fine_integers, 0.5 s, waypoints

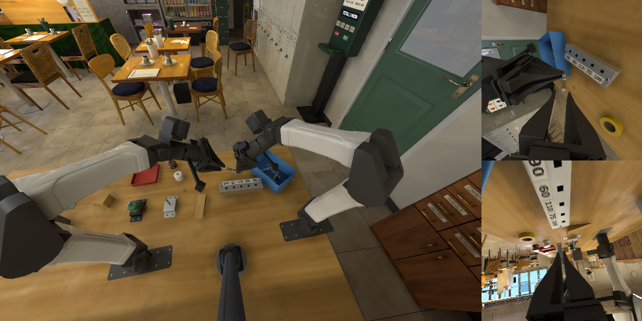R 284 -79 128, -1 75 -66, -100 1 2, 7. L 275 -10 174, 22 -75 -62, 6 65 -76, 22. Camera -85 -15 641, 63 -12 -77, -19 -98 0
28395,-7923,12784,-17072,17342,8002,683,27517,-1034,17435,-546,26443,-12352,2159

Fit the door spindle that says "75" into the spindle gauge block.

28397,-7922,12787,-17072,17341,8001,0,28205,-3232,14872,-689,26575,-12699,2174
